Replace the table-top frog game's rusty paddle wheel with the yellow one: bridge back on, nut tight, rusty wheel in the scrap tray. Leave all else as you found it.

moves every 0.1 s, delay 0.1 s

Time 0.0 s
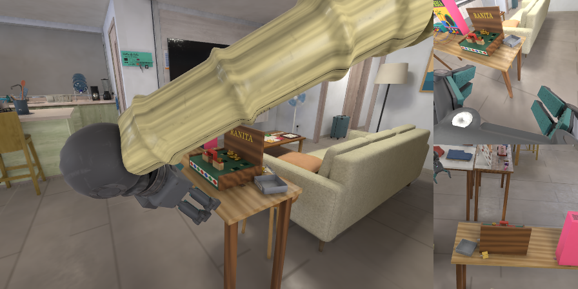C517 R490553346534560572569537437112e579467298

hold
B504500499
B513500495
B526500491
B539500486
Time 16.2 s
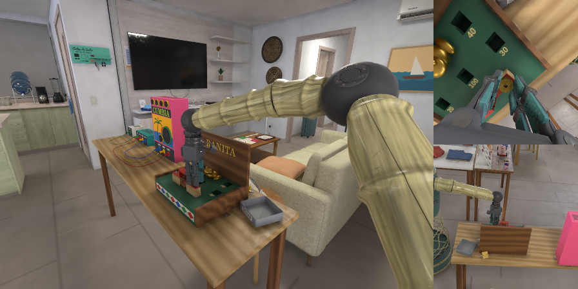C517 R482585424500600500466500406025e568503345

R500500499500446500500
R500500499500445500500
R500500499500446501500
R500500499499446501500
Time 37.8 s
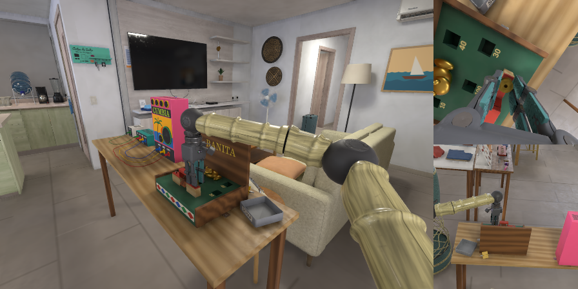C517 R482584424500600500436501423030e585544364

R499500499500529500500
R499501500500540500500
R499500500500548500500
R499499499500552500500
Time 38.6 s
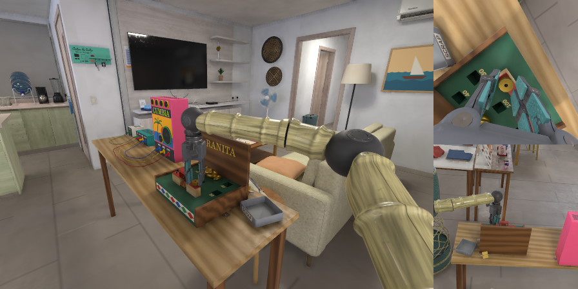C517 R482584424500600500404500529034e584537361

R499500500500552500500
R500499500500552500500
R500500500500553500500
R500500500501553499500
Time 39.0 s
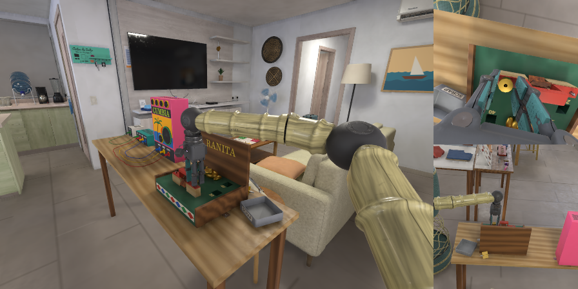C517 R482584424500600500452500588034e582531359

R500500500501553499500
R500499499500553500500
R500499499500553500500
R500500500500553500500
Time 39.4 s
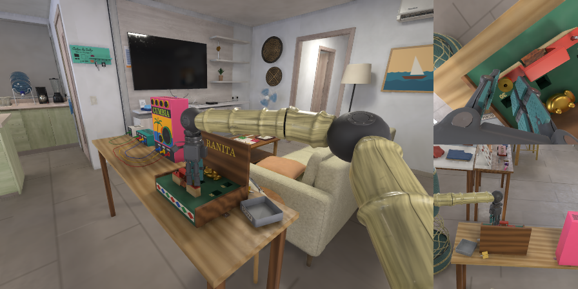C517 R482584424500600500529500596034e581525357

R499500500501552499500
R500500500501553499500
R500499499500553500500
R500499499500552500500
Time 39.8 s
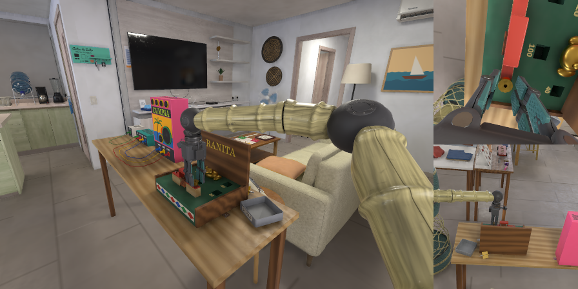C517 R482584424500600500588500547034e578519354

R500500500500552500500
R499500500501553500500
R499499499500552499500
R499499499500552499500
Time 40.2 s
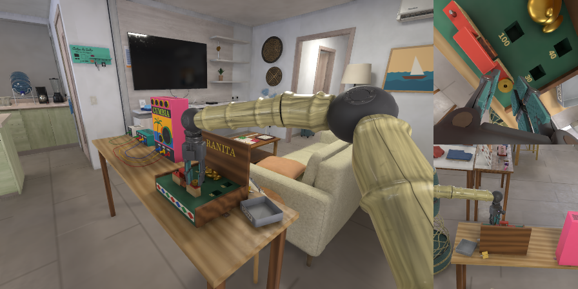C517 R482584424500600500596500471034e575512350

R500500500500552499500
R500500500501553500500
R500500500501553500500
R499499500500553499500
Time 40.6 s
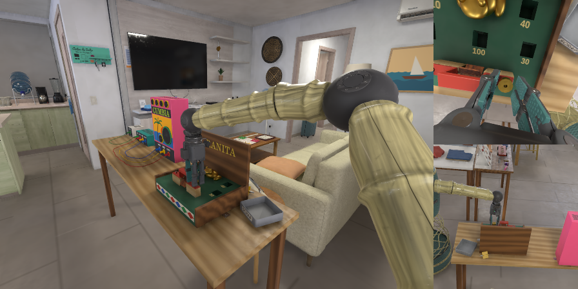C517 R482585424500600500548500412034e569504346

R500499500500552499500
R500500500500553500500
R500499499501549500500
R500499499500531499500
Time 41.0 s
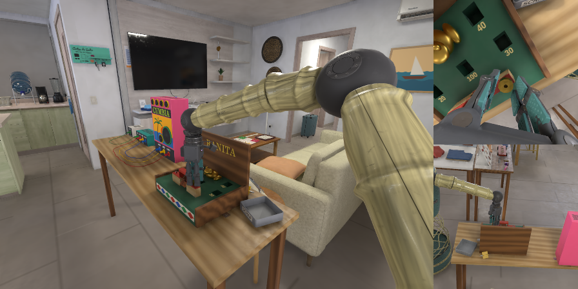C517 R482585424500600500471500404034e562497340

R499500500500511499500
R500501500500502500500
hold
R500499500500499500484
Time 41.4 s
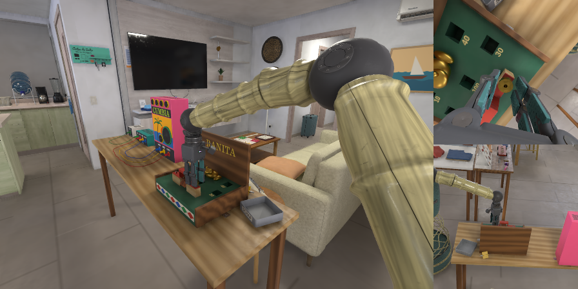C517 R482585424500600500446500416034e558495338

hold
R500500500500500500500
hold
R500500500500496500500
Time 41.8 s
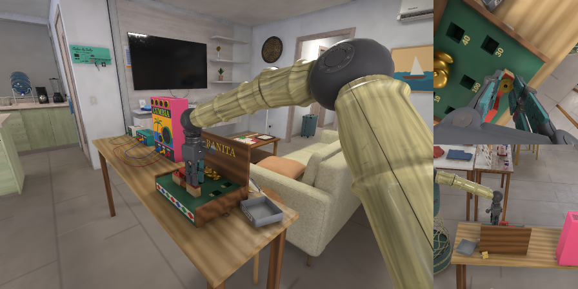C517 R482584424500600500446500416024e558495338

R500500500500477500493
R500500500500457500504
R500500500500447501500
R500500500499445501500
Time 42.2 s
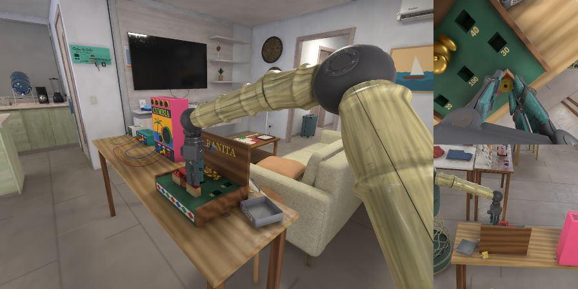C517 R482584424501600500476500403024e562497341

R500500500499445501500
R500500500499445501500
R500500500499445501500
R500500500499445501500
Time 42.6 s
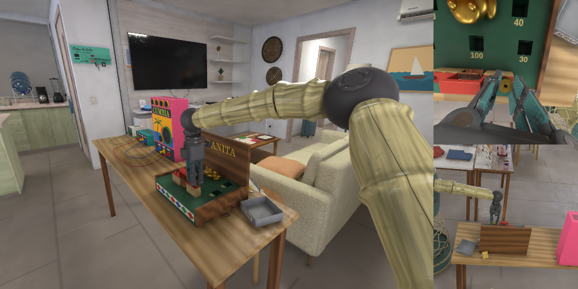C517 R482584424500600500555500416024e570506346

R500500500499445501500
R500499500499445500500
R500499500499445500500
R500500499499445501500
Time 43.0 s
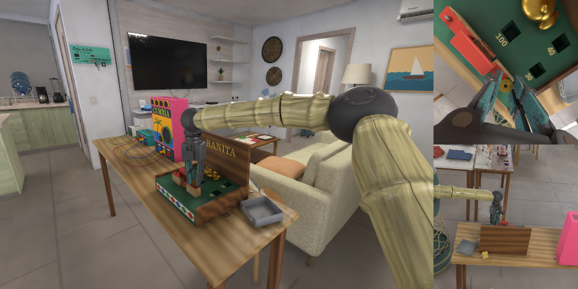C517 R482584424500600500599500483024e576514351

R500500499500445501500
R500500500500445501500
R500500500500445500500
R500500500500445500500
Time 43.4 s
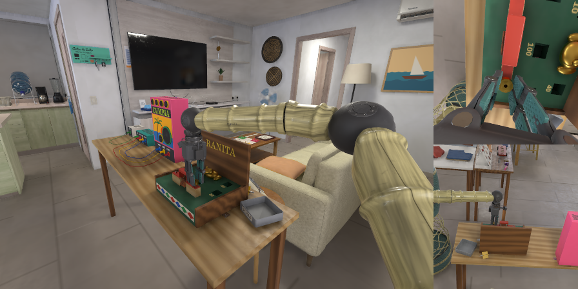C517 R482584424500600500579500561024e580521355

R500499499500446500500
R500499499500447500500
R500500500500447500500
R500500500500447500500
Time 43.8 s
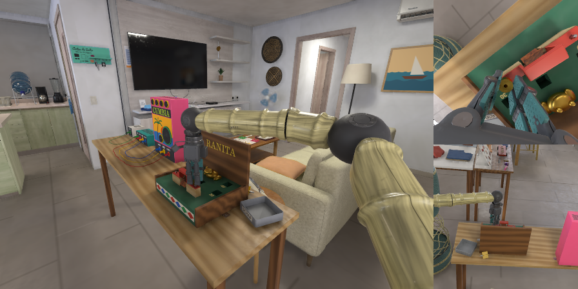C517 R482584424500600500512500599024e582528358

R500499500500448500500
R500499499500448500500
R500499500500448500500
R500500500499448500500
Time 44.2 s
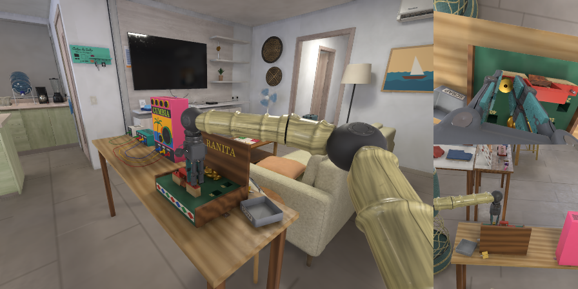C517 R482584424500600500438500578024e584533360

R500500500499448500500
R500500500500447500500
R500499499500448500500
R500499500500447500500
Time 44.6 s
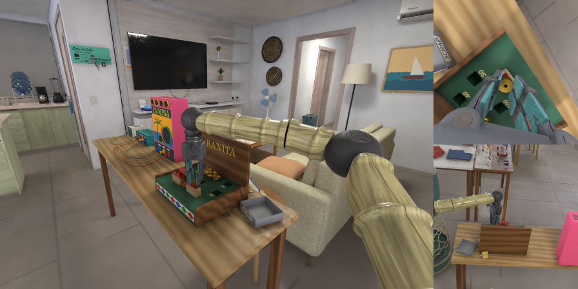C517 R482584424500600500401500512024e584538362

R500499500500447500500
R500500500500448500500
R500499500500456501500
R500499499500476501500
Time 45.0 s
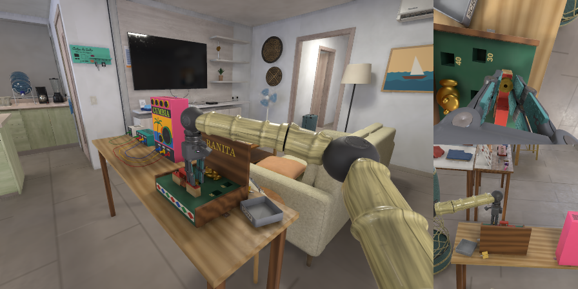C517 R482583424500600500421500439024e584542363

R500499499500492500500
hold
hold
R500499500
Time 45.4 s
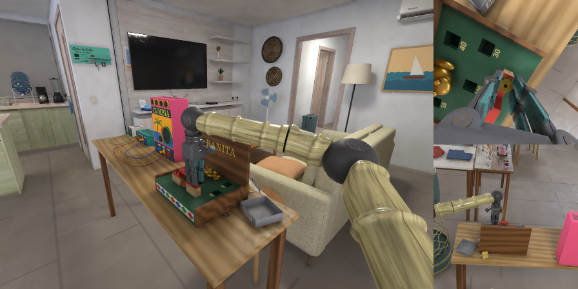C517 R482583424500600500436500423024e585543364

R500498500
hold
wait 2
R499497500
R500495500500501500500
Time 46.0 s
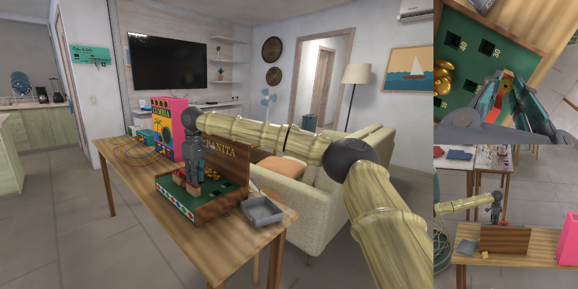C517 R482583424500600500436500423024e584543364

R500493499500504500500
R500492498500509500500
R500493497500519500500
R501495495500530499500
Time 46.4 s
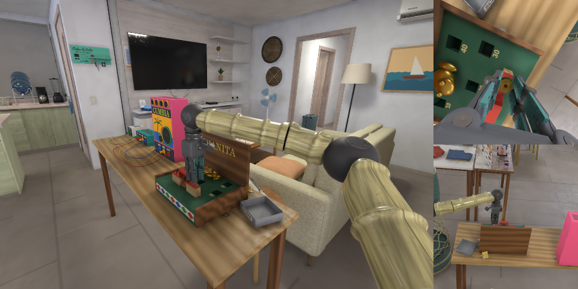C517 R482580424500600500431500427024e584542363

R502496494500541499500
R502498493500548500500
R502499492500551500500e505492496
R502499493500551500500
